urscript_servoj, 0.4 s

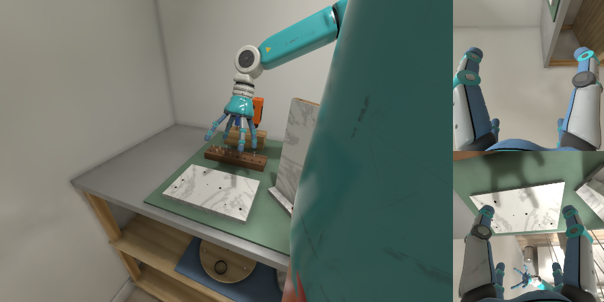R joints 13 91 -36 103 -72 59 51, 337 -469 174, 4 36 -93, -72 66 22, 126, tips 0 -74 123, 73 0 123, 0 73 123, -73 0 123. L joints 2 24 -43 90 1 17 63, 417 69 113, 70 -72 2, -49 -50 -71, 126, tips 0 86 115, 86 0 115, 0 -86 115, -86 0 115. Torso joints 621. Base. Head -59 30. Camera 122 -78 400, 44 -74 -50, -86 -51 0
servoj([0.2185, 1.5856, -0.6369, 1.7901, -1.2513, 1.0362, 0.8842]) # right
rq_move(0) # right
set_thumb([0.000, -0.074, 0.123]) # right
set_index([0.073, 0.000, 0.123]) # right
set_middle([0.000, 0.073, 0.123]) # right
set_ring([-0.073, 0.000, 0.123]) # right
servoj([0.0374, 0.4191, -0.7453, 1.5715, 0.0127, 0.2912, 1.0991]) # left
rq_move(0) # left
set_thumb([0.000, 0.086, 0.115]) # left
set_index([0.086, 0.000, 0.115]) # left
set_middle([0.000, -0.086, 0.115]) # left
set_ring([-0.086, 0.000, 0.115]) # left
set_torso([0.621])
set_base([0.000, 0.000, 0.0000])
set_head([-1.0312, 0.5251])

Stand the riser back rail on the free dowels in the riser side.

servoj([-0.0066, 1.8108, -0.6574, 1.7256, -1.0185, 0.8693, 1.1133]) # right
set_thumb([0.000, -0.073, 0.123]) # right
set_ring([-0.072, 0.000, 0.123]) # right
servoj([0.0371, 0.4187, -0.7452, 1.5721, 0.0126, 0.2900, 1.0988]) # left
